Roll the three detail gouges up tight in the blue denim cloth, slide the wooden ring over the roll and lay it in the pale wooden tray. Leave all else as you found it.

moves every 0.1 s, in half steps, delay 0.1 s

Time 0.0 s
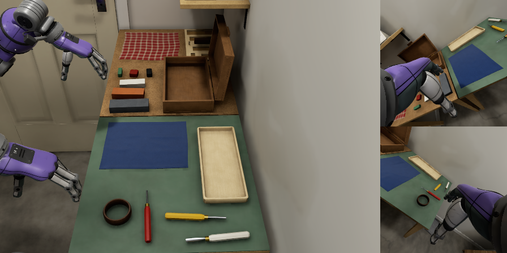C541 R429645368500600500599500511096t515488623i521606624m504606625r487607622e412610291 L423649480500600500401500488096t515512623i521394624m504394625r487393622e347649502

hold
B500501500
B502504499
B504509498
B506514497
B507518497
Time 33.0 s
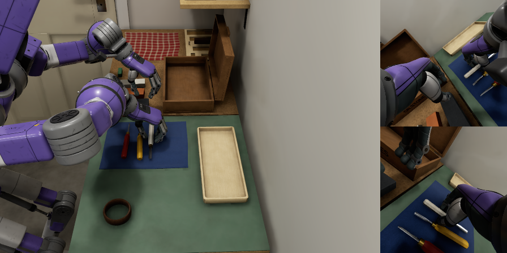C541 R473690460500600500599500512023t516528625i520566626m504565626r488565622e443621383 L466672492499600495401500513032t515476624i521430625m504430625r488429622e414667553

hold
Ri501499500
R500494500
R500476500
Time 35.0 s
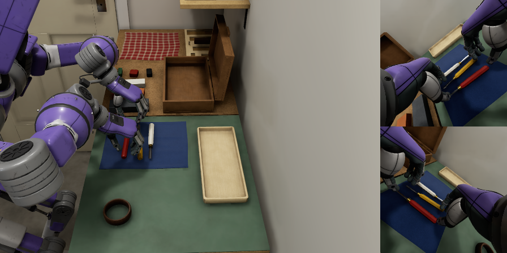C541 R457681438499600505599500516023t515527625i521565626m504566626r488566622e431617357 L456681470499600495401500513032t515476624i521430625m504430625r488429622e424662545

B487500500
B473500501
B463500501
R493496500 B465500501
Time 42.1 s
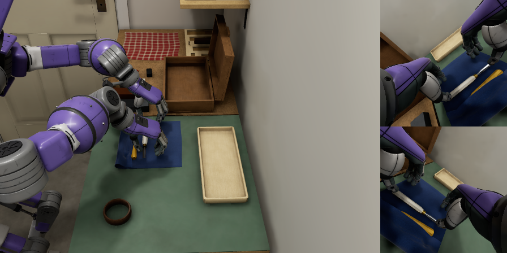C541 R477682439499600505599500516033t515523624i521571626m504570626r488571621e423623364 L476682471499600495401499512033t515477624i521429625m504430625r487429622e416661536

R570502501 L571502503e519494472
R551502503 L552502504
R530500501 L531500502
R514500499 L514502499
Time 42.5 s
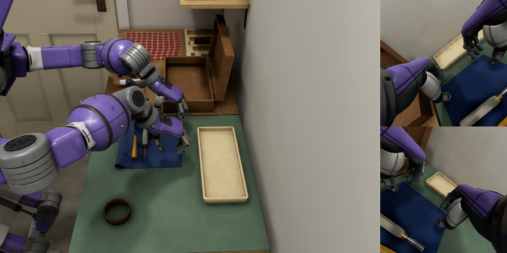C541 R490682439499600505599501516033t515523624i521571626m504570626r488571621e425624369 L489682472499600495401499512033t515477624i521429625m504430625r487429622e419660531

hold
L500500500
hold
hold
R501514502 L500514500
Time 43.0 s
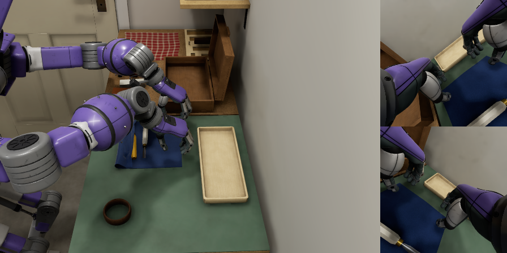C541 R491682439499600505599500516033t515523624i521571626m504570626r488571621e426625369 L491682472499600495401500511033t515477624i521429625m504430625r487429622e420660530

R502528503 L500526503500498500500
R502536503500498500500 L501536504
R502534503 L501536504
R501528502 L501528502
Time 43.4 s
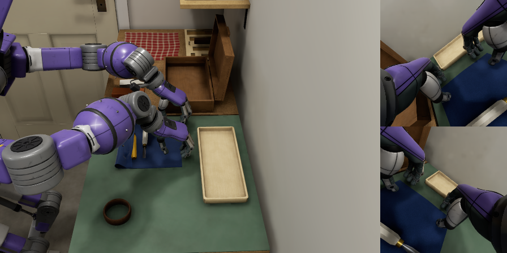C541 R492687439499600505599500517033t515523624i521571626m504570626r488571621e427627370 L491686472499600495401500511033t515477624i521429625m504430625r487429622e419662531

R500520500 L500520500
L500510500
hold
R500504500
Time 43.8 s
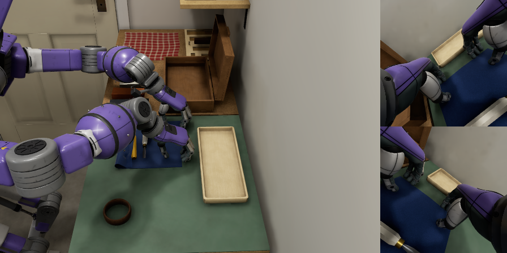C541 R492690439500600505599500517032t515523624i521571626m504571625r488571621e427629370 L491690472500600495401500511032t515477624i521429625m504430625r487429622e418664531

hold
Rt500504500i500496500m500497500r500498500 Lt500498500i500503500m500502500r500504500
Rt500506500i500494500m500494500r500496500 Lt500495500i500505500m500505500r500506500
Rr500496500 Li500505500
Rt500506500i500494500m500494500r500496500 Li500506500m500505500r500506500
Rt500505500i500494500m500494500r500496500 Lt500495500i500506500m500505500r500506500
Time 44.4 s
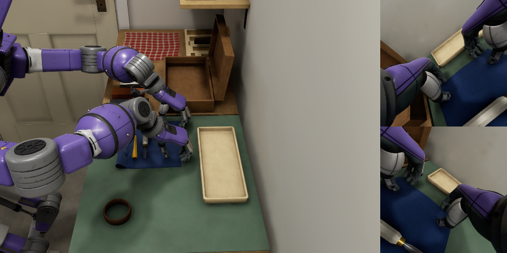C541 R492690439499600505599500517024t515527625i521566626m504566626r488567621e427629370 L491690472499600495401500511026t515475624i521433626m504433625r487434622e418664531

Rt500505500i500494500m500494500r500496500 Li500506500r500506500
Rt500506500i500494500m500494500r500496500 Lt500495500i500506500m500505500r500506499
Rt500506500i500494500m500494500r500496500 Lt500495500i500506500m500505500r500506499
Rt500507500i500493500m500494500r500496500 Lt500494500i500506500m500505500r500506500
